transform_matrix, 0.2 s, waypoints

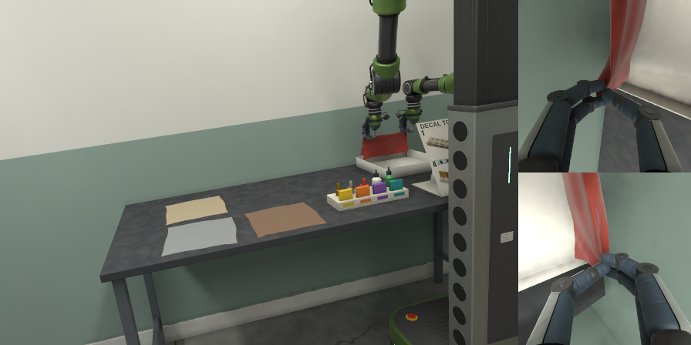R 637 -166 959, 62 0 -78, 78 0 62, 0, tips 0 0 140, 12 3 143, -12 6 145. L 636 42 960, 62 0 -78, -78 0 -62, 0, tips 0 4 141, 12 -8 145, -12 -1 142. Base. Camera -1137 957 1331, 95 -18 -25, -22 -97 -12
right matrix: -0.001 0.781 0.624 0.637 1.000 0.000 0.002 -0.166 0.002 0.624 -0.781 0.959; gripper: 0.000; thumb: 0.000 0.000 0.140; index: 0.012 0.003 0.143; middle: -0.012 0.006 0.145
left matrix: 0.001 -0.782 0.624 0.636 -1.000 0.000 0.003 0.042 -0.002 -0.624 -0.782 0.960; gripper: 0.000; thumb: 0.000 0.004 0.141; index: 0.012 -0.008 0.145; middle: -0.012 -0.001 0.142
base: 0.000 0.000 0.000

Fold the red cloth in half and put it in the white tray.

right matrix: -0.001 0.794 0.608 0.647 1.000 0.001 0.002 -0.164 0.001 0.608 -0.794 0.939; thumb: 0.000 0.013 0.132; index: 0.012 -0.008 0.137; middle: -0.012 -0.009 0.137
left matrix: 0.001 -0.789 0.614 0.646 -1.000 -0.002 -0.001 0.043 0.002 -0.614 -0.789 0.940; thumb: 0.000 -0.012 0.132; index: 0.012 0.008 0.137; middle: -0.012 0.007 0.137
